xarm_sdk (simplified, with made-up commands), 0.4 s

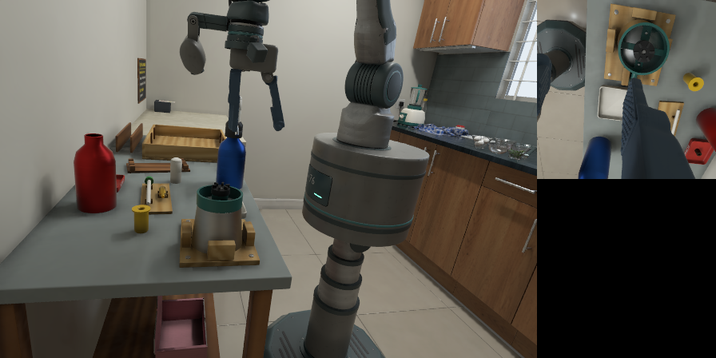R 474 203 1073, 0 0 -100, 97 -24 0, 70. Base. Camera 633 806 1171, -35 -89 -31, -94 33 12
arm.set_servo_cartesian([474.3, 203.1, 1073.0, -179.9, 0.2, 76.1])
arm.set_gripper_position(659)
base.move(0.0, 0.0, 0.0)

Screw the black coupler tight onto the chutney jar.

finish()
